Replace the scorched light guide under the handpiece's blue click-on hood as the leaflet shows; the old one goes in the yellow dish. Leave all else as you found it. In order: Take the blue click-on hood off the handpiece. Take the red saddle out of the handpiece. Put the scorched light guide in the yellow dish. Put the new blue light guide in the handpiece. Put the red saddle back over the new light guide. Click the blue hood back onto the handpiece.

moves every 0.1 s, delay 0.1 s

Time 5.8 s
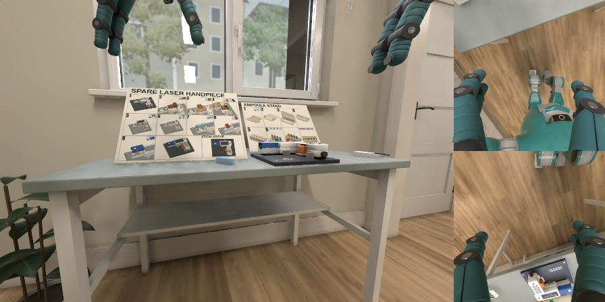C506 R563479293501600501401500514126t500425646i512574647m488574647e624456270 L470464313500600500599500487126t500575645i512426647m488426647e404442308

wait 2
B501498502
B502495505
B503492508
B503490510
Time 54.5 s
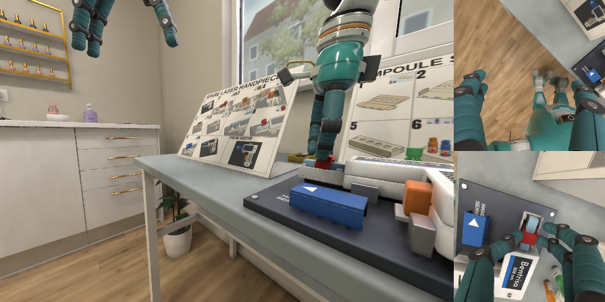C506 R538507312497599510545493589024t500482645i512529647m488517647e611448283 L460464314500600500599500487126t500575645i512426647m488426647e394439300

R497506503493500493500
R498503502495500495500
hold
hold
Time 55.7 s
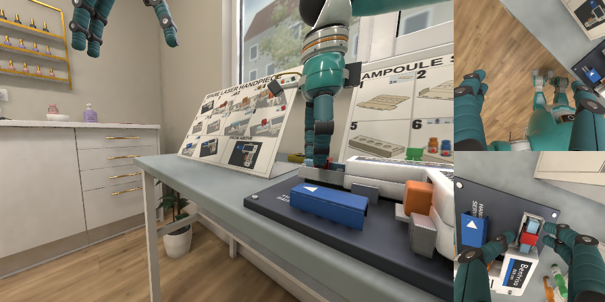C506 R537509313504600502545497589042t500469645i512529647m488528647e606449288 L460464314500600500599500487126t500575645i512426647m488426647e394439300

hold
R500488500t500492500i500509500m500509500
R498478497500501500500t500491500i500510500m500510500
R492477486500506501500
R486483473499512501500e495485498
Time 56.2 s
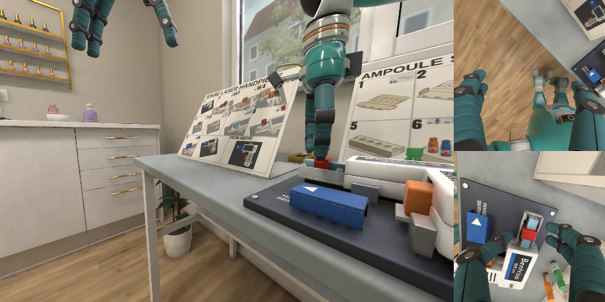C506 R537504312503600502545497589054t500464645i512534647m488535647e606447288 L460464314500600500599500487126t500575645i512426647m488426647e394439300

R482491463499517501500e493484499
R480499459499518502500e490487501
R482508462499516502500
R486514470499514501500
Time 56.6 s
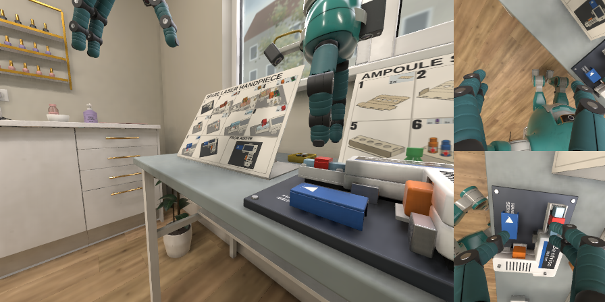C506 R530500298502600501563498577061t500460645i512538647m488539647e603441287 L460464314500600500599500487126t500575645i512426647m488426647e394439300

R492516483499508501500
R497514494499503501500
R499509499
R500503500
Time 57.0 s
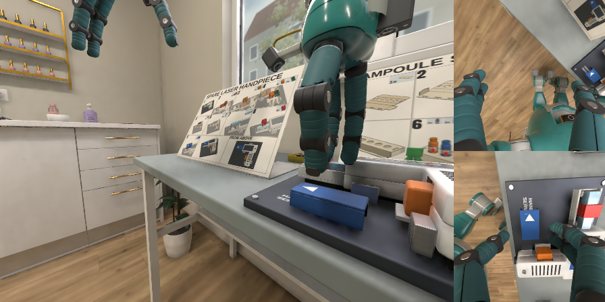C506 R526506289500600500573500568061t500460645i512538647m488539647e600441290 L460464314500600500599500487126t500575645i512426647m488426647e394439300

hold
hold
R500508501t500505500i500495500m500495500
R500516502
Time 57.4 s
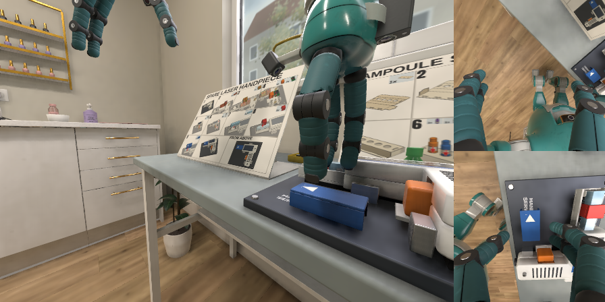C506 R526507289500600500573500568061t500460645i512538647m488539647e600442290 L460464314500600500599500487126t500575645i512426647m488426647e394439300

R500518501t500505500i500495500m500495500
R500516500t500505500i500495500m500495500
R500511500t500505500i500495500m500495500
R500506500t500505500i500495500m500495500
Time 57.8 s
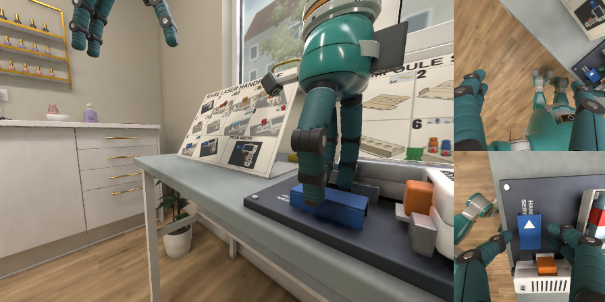C506 R526514290500600500573500568051t500466645i512533647m488534647e599446292 L460464314500600500599500487126t500575645i512426647m488426647e394439300

R500503500t500505500i500495500m500495500
R500501500t500505500i500495500m500495500
Rt500505500i500495500m500495500
Rt500505500i500495500m500495500
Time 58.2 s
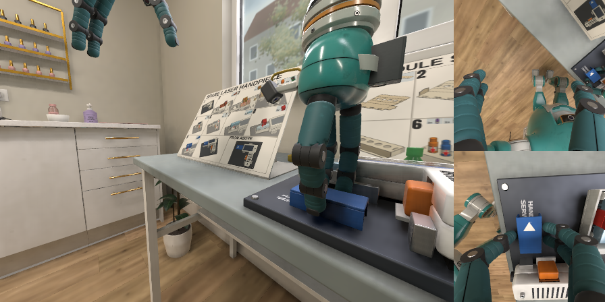C506 R526516290500600500573500568039t500472645i512528647m488528647e599447292 L460464314500600500599500487126t500575645i512426647m488426647e394439300

Rt500505500i500495500m500495500
Rt500501500i500499500m500499500
Rt500510497i500492498m500492498
Rt500520493i500485495m500485495
Rt500527488i500479492m500479492
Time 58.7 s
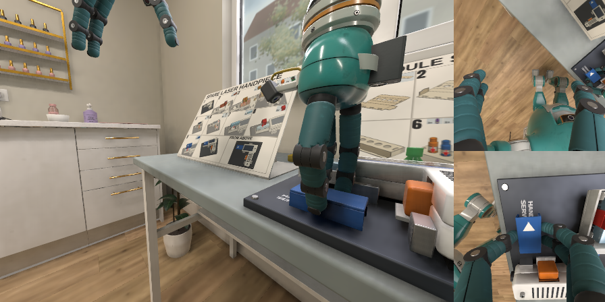C506 R526516290500600500573500568033t500475646i512525647m488525647e599447292 L460464314500600500599500487126t500575645i512426647m488426647e394439300

hold
R500499500i500478492m500479492
R500496500
R500491500
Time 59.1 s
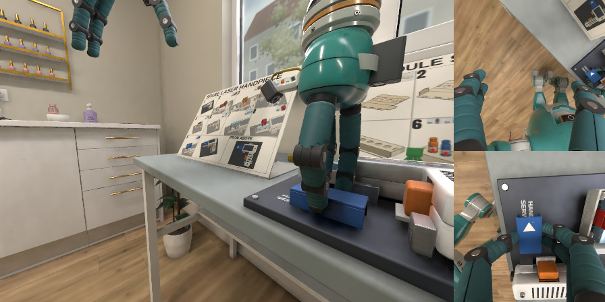C506 R526516290500600500573500568030t500477645i512524646m488524646e599447292 L460464314500600500599500487126t500575645i512426647m488426647e394439300

R500485500
R500480501
R503472507e505484490
R508467514
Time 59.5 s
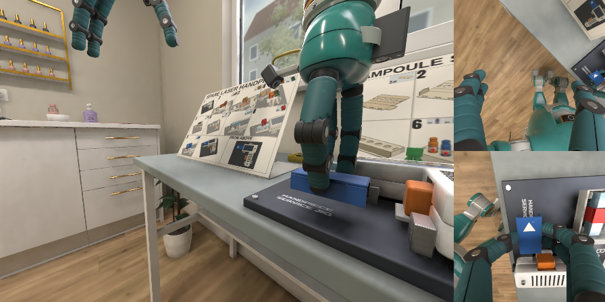C506 R526509290500600500573500568030t500477645i512524646m488524646e600444291 L460464314500600500599500487126t500575645i512426647m488426647e394439300

R514473527
R520486538
R522495542
R520499538
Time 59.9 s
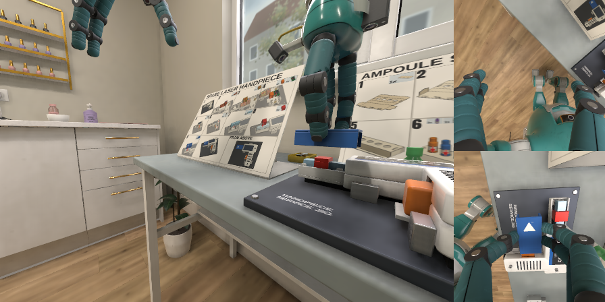C506 R531499301500600500573501568030t500477645i512524646m488524646e604441286 L460464314500600500599500487126t500575645i512426647m488426647e394439300

R514503525
R507506513
R502505505
hold
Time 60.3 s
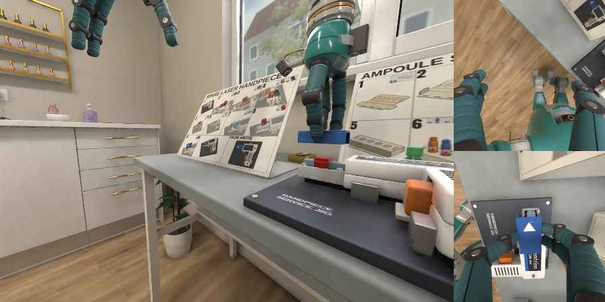C506 R538499312500600499573501568030t500477645i512524646m488524646e607444285 L460464314500600500599500487126t500575645i512426647m488426647e394439300

R500500500501500500500
hold
R500500500
R500504500
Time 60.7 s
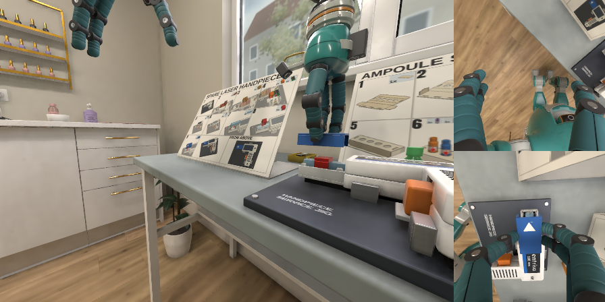C506 R538500312500600500573500568030t500477645i512524646m488524646e607444285 L460464314500600500599500487126t500575645i512426647m488426647e394439300

R501510499501500499500
R502513498e501502500
R501513498500500500500e501502500
R501512499
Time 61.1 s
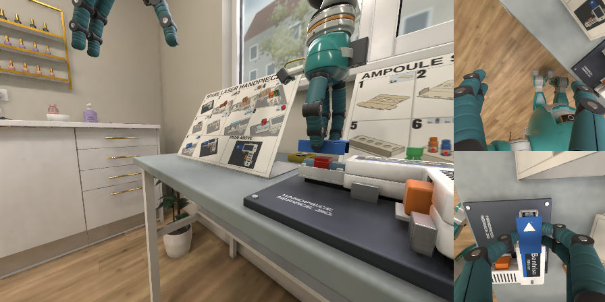C506 R538503312501600501573499568030t500477645i512524646m488524646e607445286 L460464314500600500599500487126t500575645i512426647m488426647e394439300

R501511499
R501509499
R500507500
R500505500
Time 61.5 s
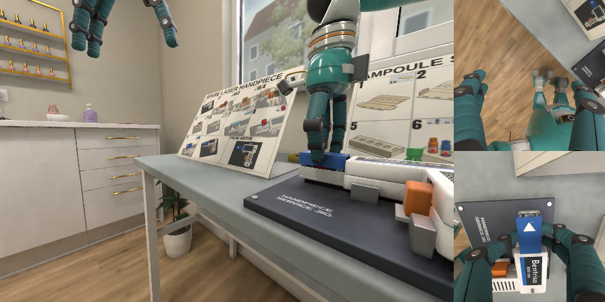C506 R539508312501600501573499568030t500477645i512524646m488524646e608447286 L460464314500600500599500487126t500575645i512426647m488426647e394439300

hold
R500500500
R500498500
R500497500
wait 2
Rt500513496i500489497m500489497
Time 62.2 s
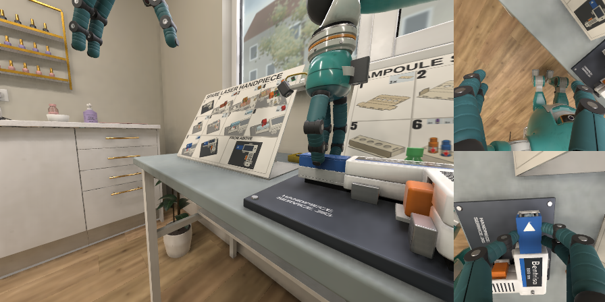C506 R539509312501600501573499568030t500477645i512524646m488524646e608447286 L460464314500600500599500487126t500575645i512426647m488426647e394439300

Rt500501500i500499500m500499500
Rt500499500i500501500m500501500
Rt500498500i500503500m500503500
Rt500497499i500503499m500503499
Rt500492500i500508500m500508500
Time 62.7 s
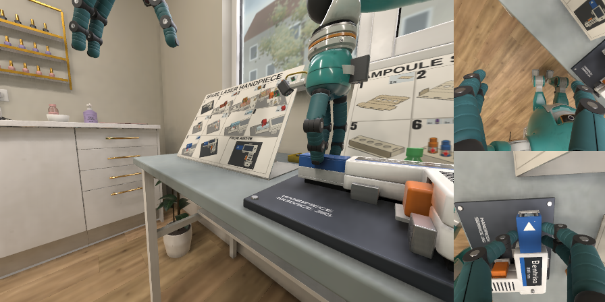C506 R539508312501600501573499568035t500474645i512526647m488526647e608447286 L460464314500600500599500487126t500575645i512426647m488426647e394439300

Rt500491500i500508500m500508500
hold
Rt500496500
hold
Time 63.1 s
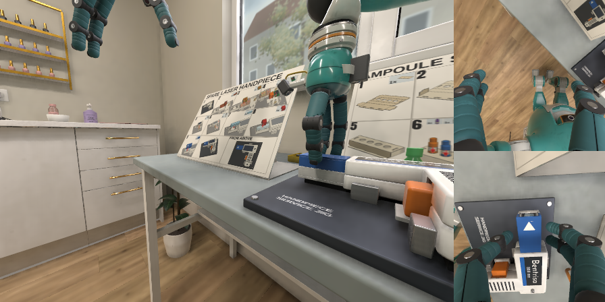C506 R539508312501600501573499568051t500466645i512534647m488534647e608447286 L460464314500600500599500487126t500575645i512426647m488426647e394439300

R500494500i500501500
R500483500
R498471499
R496461497
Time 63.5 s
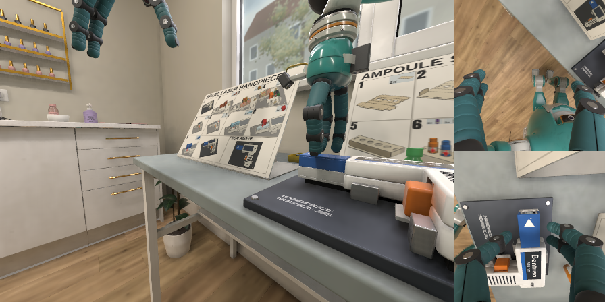C506 R539503312500600501573499568053t500465645i512535647m488534647e608446285 L460464314500600500599500487126t500575645i512426647m488426647e394439300

R489461491e490479498
R481468482
R478479479
R482491483
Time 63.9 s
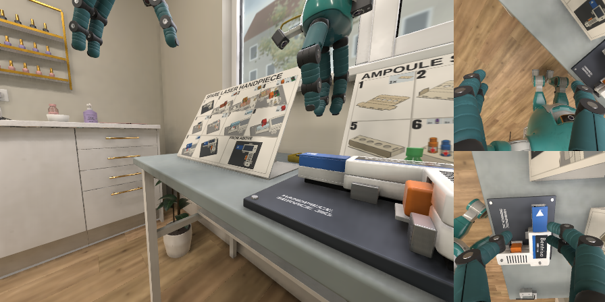C506 R533488306500600501573499568053t500464645i512535647m488534647e604438285 L460464314500600500599500487126t500575645i512426647m488426647e394439300

R489498489
R495500496
hold
hold
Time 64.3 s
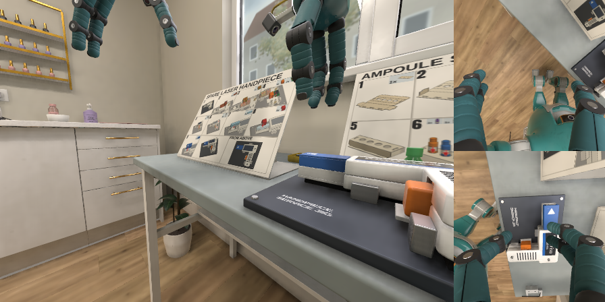C506 R528487302501600501573499568053t500464645i512535647m488534647e600435286 L460464314500600500599500487126t500575645i512426647m488426647e394439300

hold
hold
hold
hold
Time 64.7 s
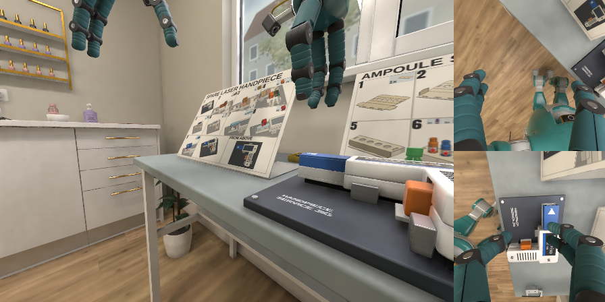C506 R528487302501600501573499568053t500464645i512535647m488534647e600435286 L460464314500600500599500487126t500575645i512426647m488426647e394439300

hold
hold
hold
hold
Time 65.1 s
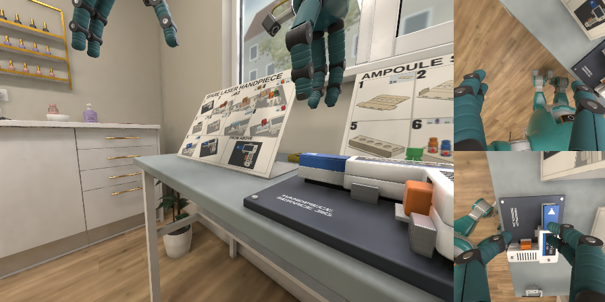C506 R528487302501600501573499568053t500464645i512535647m488534647e600435286 L460464314500600500599500487126t500575645i512426647m488426647e394439300

done
